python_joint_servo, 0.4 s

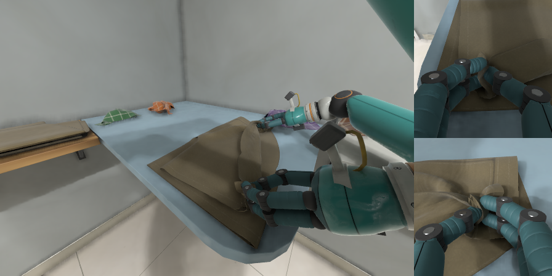R joints 55 27 9 63 73 -64 27, 703 -213 -11, 57 69 -45, 77 -64 0, 0, tips 0 -8 145, 12 5 146, -12 5 146. L joints 127 -19 -115 72 -88 104 74, 367 -79 -9, 55 66 -52, 77 -64 0, 0, tips 0 9 145, 12 -4 146, -12 -5 146. Torso joints 424. Base. Head 0 25. Camera 194 0 169, 91 0 -42, 0 -100 0
right.servo_j([0.955, 0.475, 0.149, 1.093, 1.277, -1.109, 0.475])
right.gripper.move(0.000)
right.move_thumb(0.000, -0.008, 0.145)
right.move_index(0.012, 0.005, 0.146)
right.move_middle(-0.012, 0.005, 0.146)
left.servo_j([2.211, -0.336, -2.006, 1.257, -1.540, 1.807, 1.297])
left.gripper.move(0.000)
left.move_thumb(0.000, 0.009, 0.145)
left.move_index(0.012, -0.004, 0.146)
left.move_middle(-0.012, -0.005, 0.146)
torso.move(0.424)
base.move(0.000, 0.000, 0.000)
head.move(-0.001, 0.437)

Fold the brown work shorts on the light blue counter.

right.servo_j([0.955, 0.473, 0.153, 1.082, 1.283, -1.108, 0.462])
right.move_thumb(0.000, 0.019, 0.128)
right.move_index(0.012, -0.016, 0.134)
right.move_middle(-0.012, -0.015, 0.135)
left.servo_j([2.204, -0.351, -2.018, 1.244, -1.544, 1.808, 1.294])
left.move_thumb(0.000, -0.019, 0.127)
left.move_index(0.012, 0.018, 0.133)
left.move_middle(-0.012, 0.016, 0.135)
head.move(0.001, 0.437)
